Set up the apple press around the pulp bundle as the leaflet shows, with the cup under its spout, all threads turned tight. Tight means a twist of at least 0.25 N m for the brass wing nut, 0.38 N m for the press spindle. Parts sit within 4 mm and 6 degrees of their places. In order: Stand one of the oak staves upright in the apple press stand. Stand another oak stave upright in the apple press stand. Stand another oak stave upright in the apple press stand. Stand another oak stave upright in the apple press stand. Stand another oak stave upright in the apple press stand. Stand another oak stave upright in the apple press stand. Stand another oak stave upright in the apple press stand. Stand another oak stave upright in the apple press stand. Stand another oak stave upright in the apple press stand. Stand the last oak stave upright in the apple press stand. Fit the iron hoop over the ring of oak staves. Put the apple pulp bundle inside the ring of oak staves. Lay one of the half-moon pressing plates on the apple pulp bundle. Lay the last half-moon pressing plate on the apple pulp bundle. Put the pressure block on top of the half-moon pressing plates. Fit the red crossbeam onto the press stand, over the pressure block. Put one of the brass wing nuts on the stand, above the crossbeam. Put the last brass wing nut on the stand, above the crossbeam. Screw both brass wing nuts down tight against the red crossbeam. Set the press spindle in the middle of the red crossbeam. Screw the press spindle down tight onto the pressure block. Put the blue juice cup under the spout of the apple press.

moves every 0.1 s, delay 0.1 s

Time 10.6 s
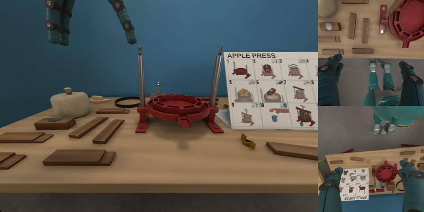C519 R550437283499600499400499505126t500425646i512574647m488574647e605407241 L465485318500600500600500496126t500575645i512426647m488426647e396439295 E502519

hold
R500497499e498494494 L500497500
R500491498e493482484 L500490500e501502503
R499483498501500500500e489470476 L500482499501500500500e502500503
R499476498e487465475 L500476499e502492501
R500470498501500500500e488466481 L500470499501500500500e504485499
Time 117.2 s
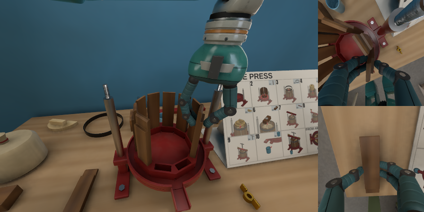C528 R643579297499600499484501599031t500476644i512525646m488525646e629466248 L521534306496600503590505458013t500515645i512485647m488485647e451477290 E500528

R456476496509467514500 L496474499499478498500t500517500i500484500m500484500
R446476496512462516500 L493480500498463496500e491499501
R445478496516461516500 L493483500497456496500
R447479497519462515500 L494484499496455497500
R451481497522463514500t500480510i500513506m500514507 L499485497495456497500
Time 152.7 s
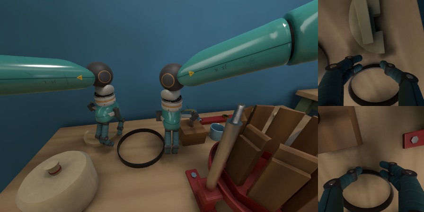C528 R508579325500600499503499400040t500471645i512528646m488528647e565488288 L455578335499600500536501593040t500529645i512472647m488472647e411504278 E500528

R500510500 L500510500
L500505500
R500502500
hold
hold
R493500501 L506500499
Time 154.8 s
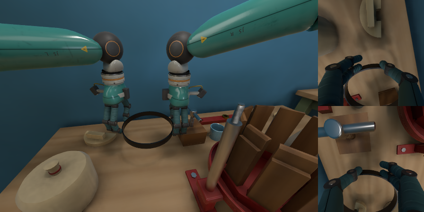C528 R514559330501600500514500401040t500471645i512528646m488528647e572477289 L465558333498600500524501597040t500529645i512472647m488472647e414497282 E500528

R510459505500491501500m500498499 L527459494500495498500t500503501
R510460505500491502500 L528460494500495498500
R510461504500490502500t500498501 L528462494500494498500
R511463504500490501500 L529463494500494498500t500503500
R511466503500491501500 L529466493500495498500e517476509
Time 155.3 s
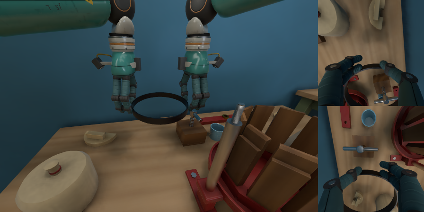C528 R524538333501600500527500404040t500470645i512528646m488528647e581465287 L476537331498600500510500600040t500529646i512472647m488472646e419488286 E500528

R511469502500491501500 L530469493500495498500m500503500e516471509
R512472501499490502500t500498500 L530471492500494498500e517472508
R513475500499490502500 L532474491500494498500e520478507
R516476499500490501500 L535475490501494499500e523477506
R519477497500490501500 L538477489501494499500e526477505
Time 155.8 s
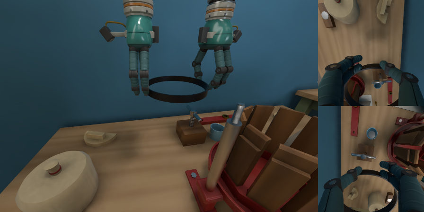C528 R535523336501600500540499408040t500471646i512528646m488528647e589458284 L488522327498600499496501600040t500529645i512472647m488472647e426476290 E500528

R523480495500490501500 L543479488500494498500
R526484493499490501500 L546483486500494498500m500504499
R529491491499490502500 L548489485501494498500
R530496490499490502500t500499500m500498499e524495483 L550494484501494498500
R529501488499490501500 L550499482501494498500
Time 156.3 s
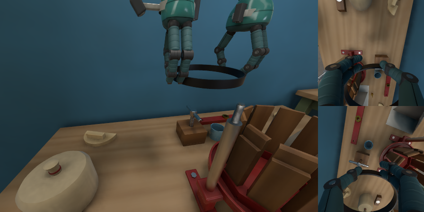C528 R553514334501600500552500415040t500471646i512528646m488528647e601454277 L507513320498600499483501598040t500529645i512472647m488471647e442468291 E500528

R527503486500490501500 L548502480501494498500
R524506483500490501500 L544505478501494498500
R520506481499489501500 L541505477501494498500
R515507478499489501500 L536505474501493498500m500505499
R512508474499490501500 L532506471501493498500t500504501
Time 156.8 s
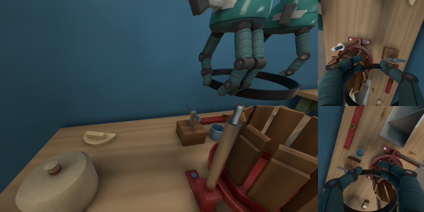C528 R571517328501600501563500423040t500471645i512528646m488529646e613453267 L529516308497600499470501595040t500529645i512472647m488471647e460468289 E500528

R507509470499490501500 L528506468501494498500
R503510467499490501500t500498500m500497500 L524507465501494498500
R497511463499489502500 L518509462501493498500
R493511462498490502500t500497501 L513509462501493498500
R491509468498492501500 L509507471501495498500e506510498
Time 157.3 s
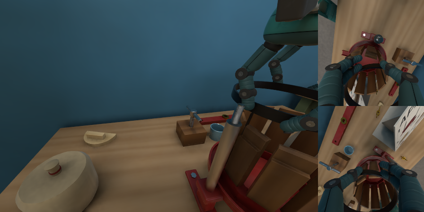C528 R578522314500600501574500432039t500472645i512528646m488529647e623453254 L540521288498600499457500590040t500530646i512472647m488472647e468472286 E500528

R490507476499494501500 L506504482m500505498e504509498
R490504485 L505501494500499498500t500503500
R492501492498497501500
Rm500496499
Rt500497500 Lt500502501
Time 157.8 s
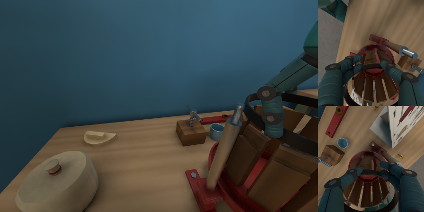C528 R578524306501600501577500437040t500471646i512528646m488529647e626453250 L541524277498600499451500587041t500530646i512472647m488472646e469476285 E500528

Lm500504499
R492501494499497502500
R491502495498497502500m500496499 L503498506t500502500
R490503496t500496500 L502499507500501499500
R489504496497498502500 L502499508
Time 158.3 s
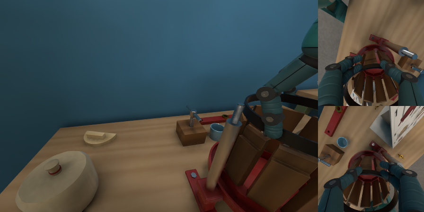C528 R577525306500600500578500437040t500471645i512528646m488528646e626453251 L541524278498600498451500587040t500529646i512472647m488472646e469476285 E500528

R490505496 L502499508499501500500t500502500
R491507495m500495499 L503502507
R492508495m500496500 L504505505
R492509495m500496500 L505506505
R492508494499497502500 L505506505m500505500
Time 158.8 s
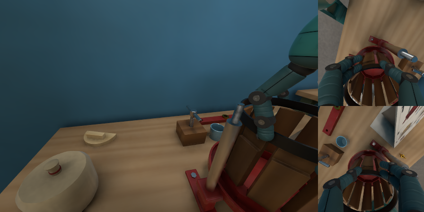C528 R576528307500600498578499437040t500470645i512528646m488528647e625455252 L540526278496600496451502587040t500529646i512472647m488472646e468477285 E500528

R492506494e499499501
Rt500498501 L505500505
hold
Lm500505499
hold
Rm500496499
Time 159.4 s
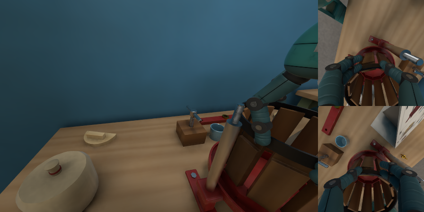C528 R576530307499600499578500437040t500471646i512528646m488528647e625455253 L540528278496600496451502587040t500529645i512472647m488472647e468478285 E500528

R493502494498498501500 L505500505501501498500m500505498
R493505494 L505503505
R492507494498498500500 L505505505501501497500
R492508494 L505506505500501497500
R492507494498497501500m500496498 L504505506
R492505494498497501500 L505502506
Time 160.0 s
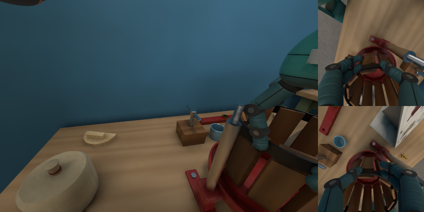C528 R576532307500600498578498437040t500471646i512528646m488528647e625456254 L540531278498600495451503587040t500529645i512472647m488472646e468480285 E500528

R492503494 L505500505501501498500
hold
Rt500497500m500495499
R493501494
R493501494498498501500
L503498504
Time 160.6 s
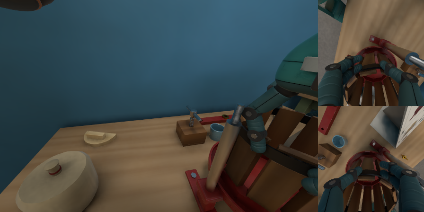C528 R576533307500600497578498437040t500471645i512528646m488528646e624457254 L540532278498600495451503587040t500529645i512472647m488472646e467480285 E500528

L500498502
L497499499m500504499
L495497497
R498501498 L496490498
R502501501m500497500 L498483499m500502500
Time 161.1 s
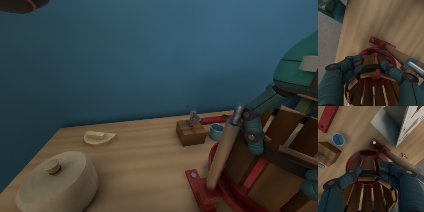C528 R575533306500600496578498438040t500470645i512528646m488527646e624457254 L538531277499600496452503588040t500531646i512472647m488474646e465481286 E500528

R505501504t500499500 L500477500t500499500m500500501
R507499506m500499500 L501473503m500497501e501477503
R507491505t500502500m500503500 L499463514e499466504
R504483503m500503501 L494456524t500499500e493459504
R499478501m500503501 L477466524e476466506
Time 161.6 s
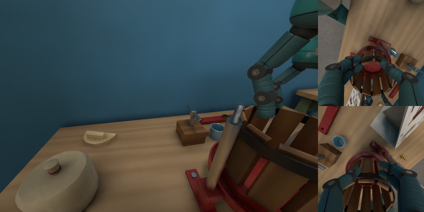C528 R578531308499600496579498439040t500469645i512528646m488526646e624456254 L537515281500600496452503588040t500530646i512472647m488473646e465470287 E500528

R490477501t500501500 L460481521m500499500
R468481501m500501500 L455491519501500500500
R447487502500499500500 L457494517
R439491503e470498534 L456495516e457492502
R436491504501499500500e465497536 L452495517e452487499
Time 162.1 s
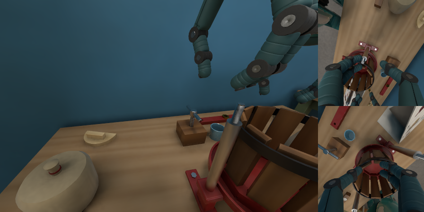C528 R561521309499600496579498439040t500471645i512528646m488528647e619454260 L516506292500600497452502588040t500529646i512472647m488472646e446461291 E500528

R436493504e460499535 L447494518e449491496
R436496505e455501534 L443496518
R437496508e452501531 L442496519
R437498509501499501500e449502528 L441496520
R435503507e445504525 L440496519
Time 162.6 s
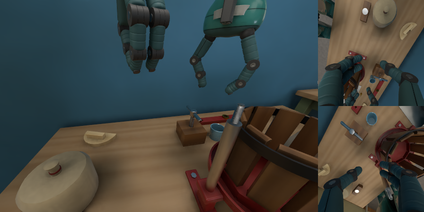C528 R526518313500600496580498440040t500471645i512528646m488528647e596453280 L486504302500600497452502588040t500529646i512472647m488472646e418457288 E500528

R432505504 L442495519501500500500
R429512496501499500500 L444496518
R431517488 L446498516501500501500
R441517485 L449498514
R451515485501499501500 L450498513
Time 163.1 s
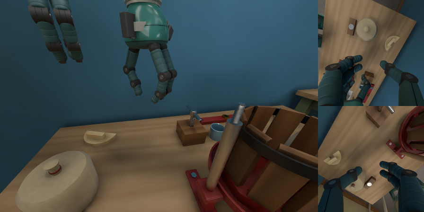C528 R489524311500600497581498441040t500471645i512528646m488528647e563457290 L454502311500600498452501588040t500529646i512472647m488472646e394457277 E500528

R455516484 L446498513
R454518481 L440499513
R452520479501500500500 L430502511501500500500
R450522477501499500500 L426503508
R448523475501499501500 L443503504
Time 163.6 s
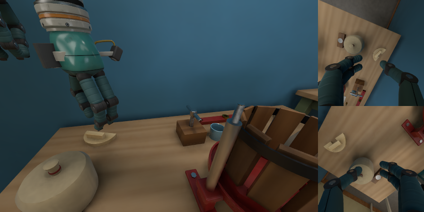C528 R463534301501600498582499442040t500471645i512528646m488528647e538463288 L420501318500600499452501588040t500529646i512472647m488472646e378457262 E500528

R450522475 L467503501
R463517481 L487502500
R476511487501499500500 L497500500
R488506494
hold
